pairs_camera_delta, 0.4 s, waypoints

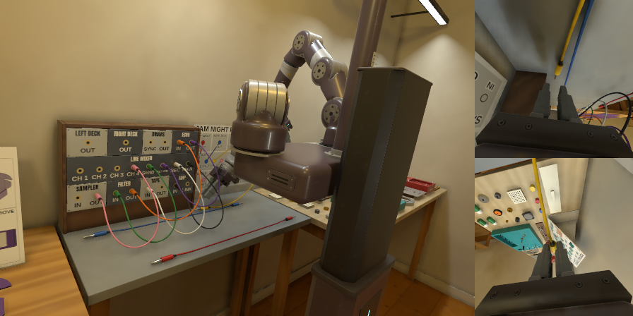R 237 -83 1297, 39 72 58, -65 -24 72, 12. L -128 150 1105, -62 76 -20, 55 23 -80, 18. Base. Camera 456, 12 -97 -21

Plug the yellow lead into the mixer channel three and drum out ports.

R: position x=+0 y=+0 z=-2 rotation rx=+0.1 ry=+0.0 rz=+0.0 grip=-12 | L: position x=-4 y=+46 z=+10 rotation rx=+0.9 ry=-0.1 rz=+0.2 | base forward=+0 left=+0 turn_left=+0.0
